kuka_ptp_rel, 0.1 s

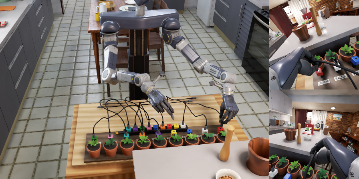R joints -1 67 -42 52 26 -35 48, 762 76 251, 41 58 -71, 89 -6 46, 0, tips 15 39 124, 23 49 125, 7 56 126, -10 42 58, -22 41 52. L joints 33 70 -34 37 56 -56 -7, 751 361 155, 21 -29 -94, -98 -11 -18, 0, tips 15 -37 124, 23 -49 125, 7 -54 126, -10 -42 58, -22 -41 53. Torso joints 625. Base. Camera 1816 -194 1125, -82 7 -56, 9 100 -2

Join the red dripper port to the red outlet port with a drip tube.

L: PTP_REL {A1 0.04, A2 -0.19, A3 0.09, A4 0.26, A5 0.05, A6 0.02, A7 0.13}
